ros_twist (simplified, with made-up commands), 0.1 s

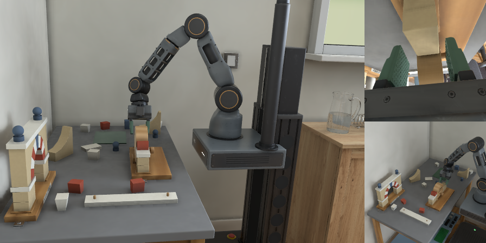R 423 -4 103, 0 39 -92, -100 -1 -1, 54. Base. Camera 504 1375 510, -18 -95 -25, -98 17 5

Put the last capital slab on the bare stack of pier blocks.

twist: {linear: {x: 0.083, y: -0.143, z: 0.156}, angular: {x: -0.33, y: -0.03, z: 0.53}}
gripper: {position: 0.050}
cmd_vel: {linear: {x: 0.000, y: 0.000}, angular: {z: 0.00}}
